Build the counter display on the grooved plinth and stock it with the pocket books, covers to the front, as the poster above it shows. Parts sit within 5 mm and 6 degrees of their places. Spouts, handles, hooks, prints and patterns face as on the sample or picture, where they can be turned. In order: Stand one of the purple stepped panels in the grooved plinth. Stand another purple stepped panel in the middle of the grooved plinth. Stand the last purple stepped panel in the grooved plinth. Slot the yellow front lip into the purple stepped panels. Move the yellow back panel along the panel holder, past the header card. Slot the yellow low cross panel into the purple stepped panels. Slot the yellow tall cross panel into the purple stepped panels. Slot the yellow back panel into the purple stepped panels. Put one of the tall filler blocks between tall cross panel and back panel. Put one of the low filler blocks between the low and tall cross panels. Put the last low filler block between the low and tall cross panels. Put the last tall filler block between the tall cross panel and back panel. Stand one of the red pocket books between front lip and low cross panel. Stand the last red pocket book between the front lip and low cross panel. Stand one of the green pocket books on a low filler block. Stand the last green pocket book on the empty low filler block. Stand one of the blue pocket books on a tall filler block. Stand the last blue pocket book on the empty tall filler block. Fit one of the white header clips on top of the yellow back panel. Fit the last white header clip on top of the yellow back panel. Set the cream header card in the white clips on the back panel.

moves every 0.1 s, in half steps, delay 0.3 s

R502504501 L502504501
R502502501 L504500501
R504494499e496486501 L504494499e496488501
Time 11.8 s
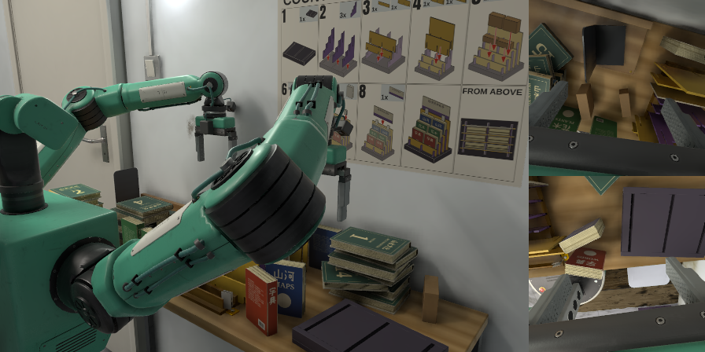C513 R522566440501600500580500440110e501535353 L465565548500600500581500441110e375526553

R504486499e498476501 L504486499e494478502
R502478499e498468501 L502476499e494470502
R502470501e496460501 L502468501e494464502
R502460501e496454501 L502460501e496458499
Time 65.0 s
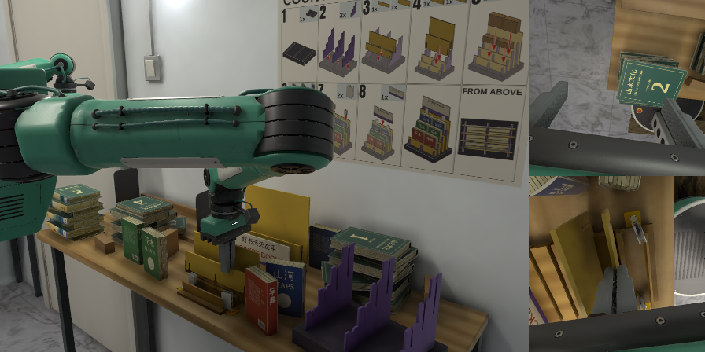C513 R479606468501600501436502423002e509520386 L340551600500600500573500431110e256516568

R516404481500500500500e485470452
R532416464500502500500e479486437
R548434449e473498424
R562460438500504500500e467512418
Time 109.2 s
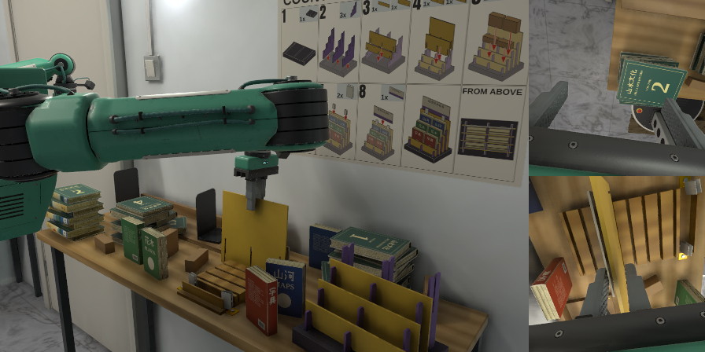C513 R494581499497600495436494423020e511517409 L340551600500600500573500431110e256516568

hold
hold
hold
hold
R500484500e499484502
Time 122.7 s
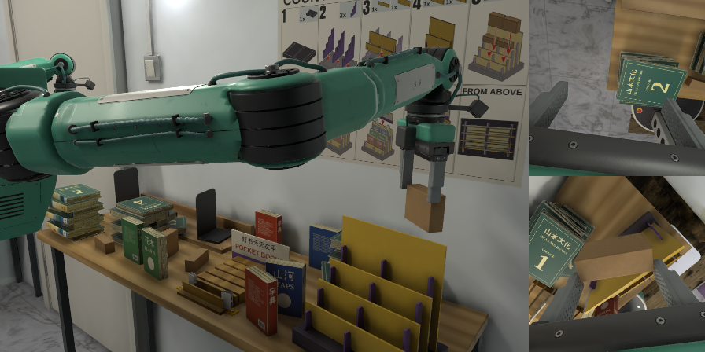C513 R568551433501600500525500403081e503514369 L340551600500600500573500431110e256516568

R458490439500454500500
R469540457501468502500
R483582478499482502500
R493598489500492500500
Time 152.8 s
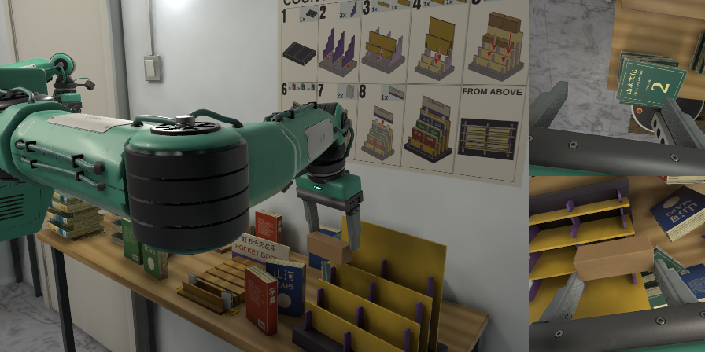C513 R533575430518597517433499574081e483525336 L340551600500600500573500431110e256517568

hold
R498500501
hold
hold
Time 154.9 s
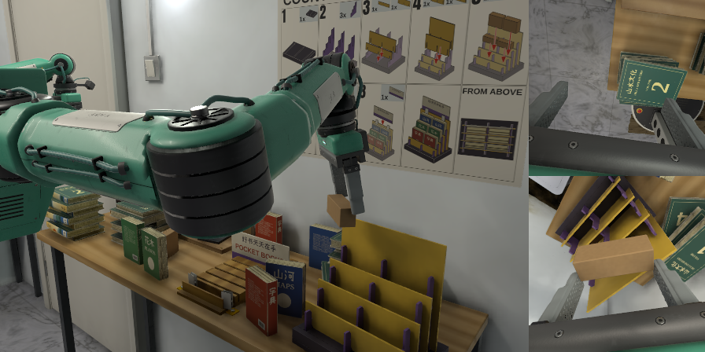C513 R537556427522598501495500600081e488523342 L340551600500600500573500431110e256517568

R497504497501570502500
R497506497501572502500
R498504499501572502500
R496504499501572502500
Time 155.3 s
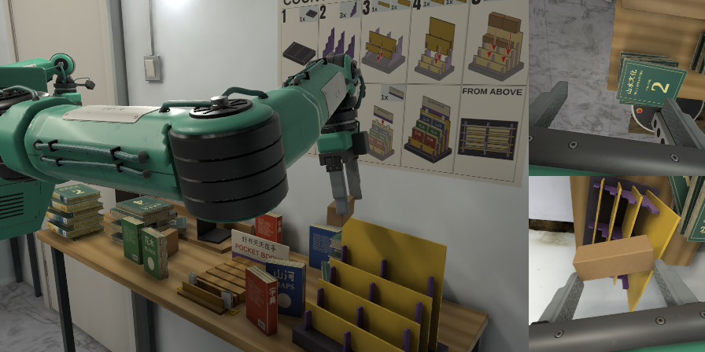C513 R537556426518598490548500588081e492521347 L340551600500600500573500431110e256517568

R496504499502570501500e506492513
R498504499502570501500
R498502499502572499500
R496504501500572500500
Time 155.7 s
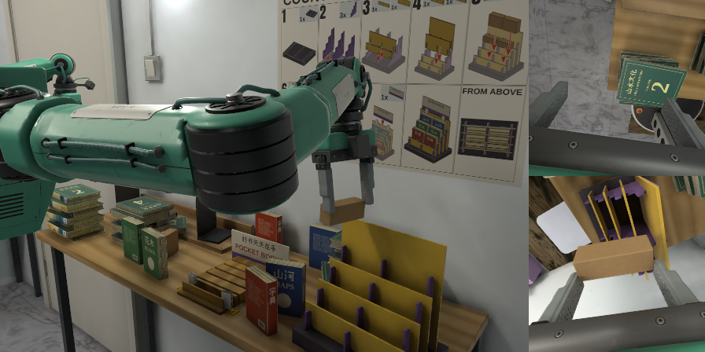C513 R536557426509598483587500550081e494520350 L340551600500600500573500431110e256517568

R496504501501570502500
R496506501502570501500
R498514501502572499500
R498528501501570498500
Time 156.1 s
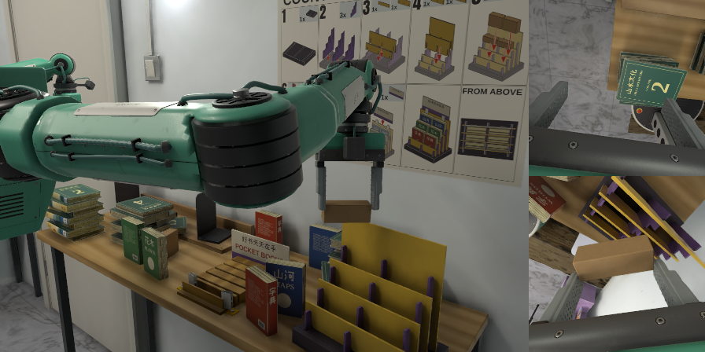C513 R536557426500599483600500497081e495520352 L340551600500600500573500431110e256517568

R496558501501560498500
R498584501502548499500
R499586498500530500500
R499570498499514498500e497502497 Le502500499
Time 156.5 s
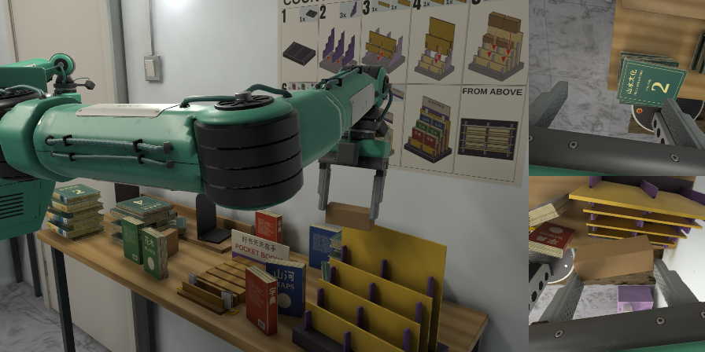C513 R536561427491599487584500446081e495521352 L340551600500600500573500431110e256517568

R498540499
R498512499
hold
hold
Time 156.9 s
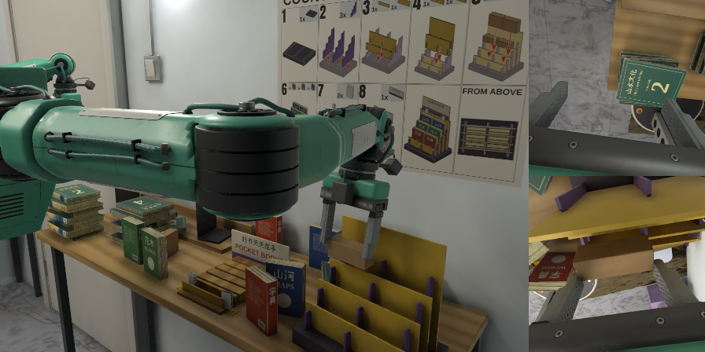C513 R536579427489599490568500426081e495522351 L340551600500600500573500431110e256517568

R497510497
R494522493501502502500
R496526495
R499524498500500500500
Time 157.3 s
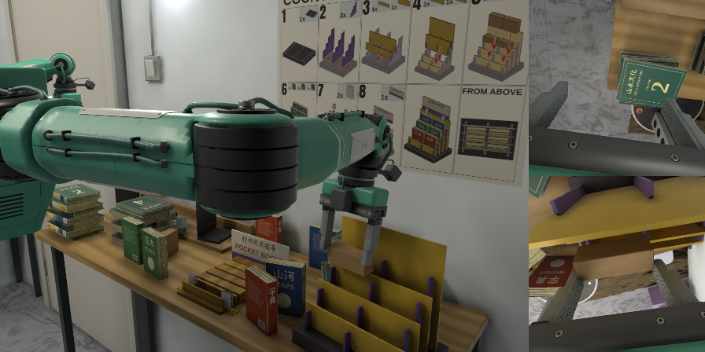C513 R536580427490599490568500426081e495522351 L340551600500600500573500431110e256517568

R499518498
R498512499
hold
hold
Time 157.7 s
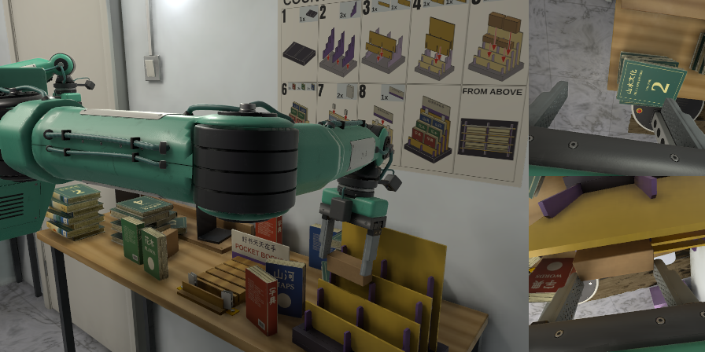C513 R535585426489599490567500426081e495523351 L340551600500600500573500431110e256517568

hold
R502510501
R504520501
R502522499
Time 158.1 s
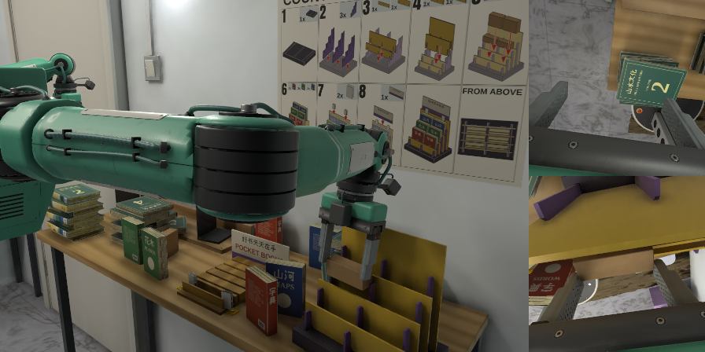C513 R535586426489599490567500426081e495523351 L340551600500600500573500431110e256517568

R500520500
R500516500
R499512498
hold
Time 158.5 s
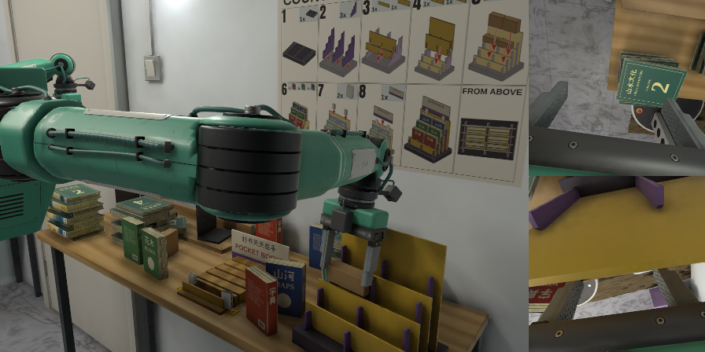C513 R536590427489599490567500426081e495524352 L340551600500600500573500431110e256517568

R498502499
hold
hold
R500510500
R498518499
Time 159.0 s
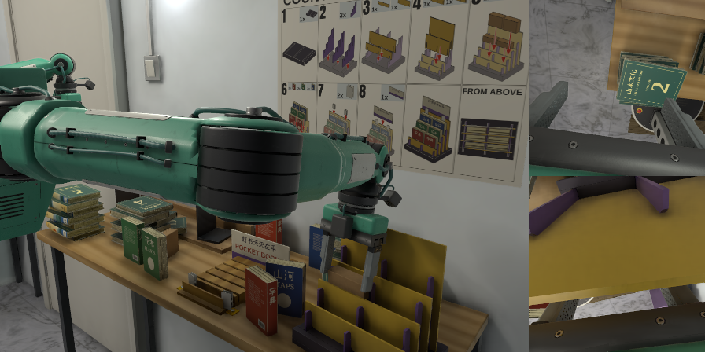C513 R536592427489599490567500426081e495524352 L340551600500600500573500431110e256517568

R498518499
R498514499
hold
hold
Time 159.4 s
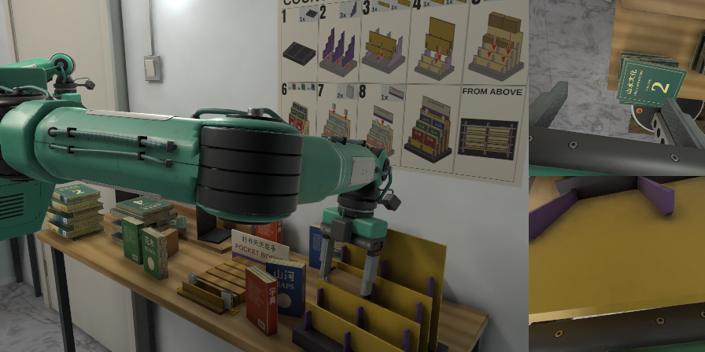C513 R536594427489599490567500426081e495524352 L340551600500600500573500431110e256517568

hold
R500500500500500500510
hold
hold
